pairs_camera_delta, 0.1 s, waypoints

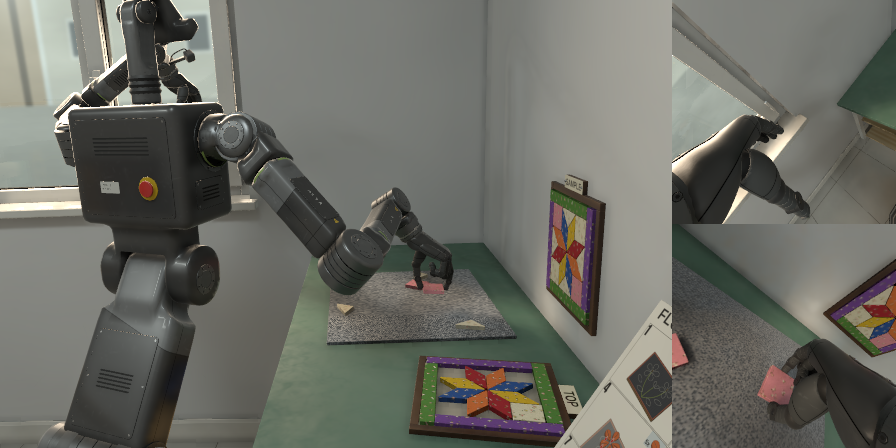R 236 147 1311, 1 98 22, 100 1 -10, 29, tips 15 16 124, 15 77 126, 7 44 71, -10 40 63, -22 39 57. L -426 -306 1582, 5 97 23, -39 23 -89, 96, tips 15 12 123, 21 -106 124, 4 -106 125, -13 -107 122, -28 -104 102. Base. Camera 527, -4 -97 -23

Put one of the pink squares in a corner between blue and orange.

R: position x=+19 y=+13 z=-65 rotation rx=-0.6 ry=+1.5 rz=+0.3 grip=-15 thumb thumb_x=+0 thumb_y=+4 thumb_z=+0 index index_x=+1 index_y=-4 index_z=-1 middle middle_x=+0 middle_y=+0 middle_z=+0 ring ring_x=+0 ring_y=+1 ring_z=+1 little little_x=+0 little_y=+0 little_z=+0 | L: position x=+0 y=+0 z=-1 rotation rx=-0.1 ry=+0.0 rz=+0.2 | base forward=+0 left=+0 turn_left=+0.0
